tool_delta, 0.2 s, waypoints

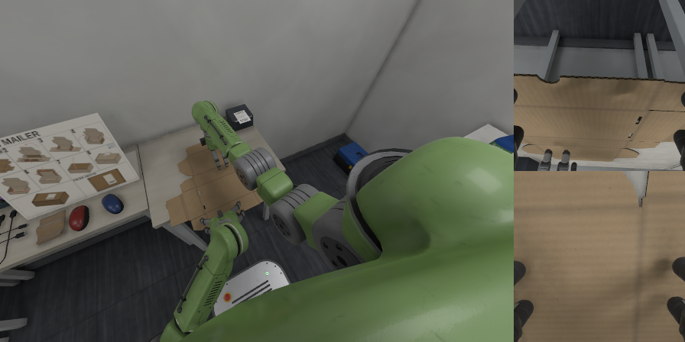R -185 667 535, -1 100 1, 46 2 -89, 118, tips 19 -67 147, 18 67 147, -18 67 147, -18 -67 147. L -128 658 236, -24 81 54, -90 3 -44, 126, tips 19 74 147, 18 -74 146, -18 -74 147, -18 74 146. Base. Camera 1480, 0 83 56, 100 0 0

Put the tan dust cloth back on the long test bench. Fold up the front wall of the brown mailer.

R497499514500500500499t500500500i500500500m500500500r500500500 L527487485498495501500t500500500i500500500m500500500r500500500 B500500500
